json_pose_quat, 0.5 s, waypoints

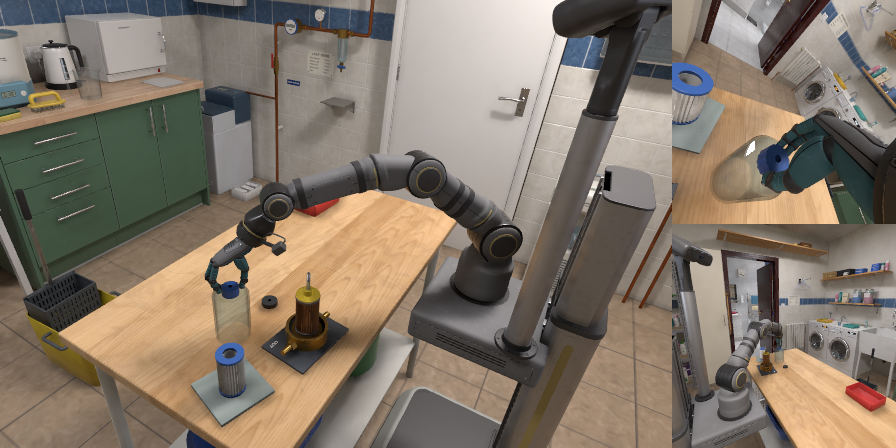R 507 434 958, 0 0 -100, 67 74 0, 34, tips 13 14 105, 18 62 106, 3 60 105. Base. Camera -34 975 1558, 41 -76 -50, -86 -50 6
{"arm": {"position": [0.507, 0.434, 0.958], "rotation": [0.002, 0.358, 0.934, 0.000], "gripper": 0.034, "thumb": [0.013, 0.014, 0.105], "index": [0.018, 0.062, 0.106], "middle": [0.003, 0.060, 0.105]}, "base": [0.000, 0.000, 0.000]}

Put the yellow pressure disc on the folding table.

{"arm": {"position": [0.485, 0.424, 1.013], "rotation": [0.002, 0.367, 0.930, 0.000], "gripper": 0.065, "thumb": [0.013, 0.001, 0.105], "index": [0.018, 0.078, 0.106], "middle": [0.003, 0.078, 0.105]}}
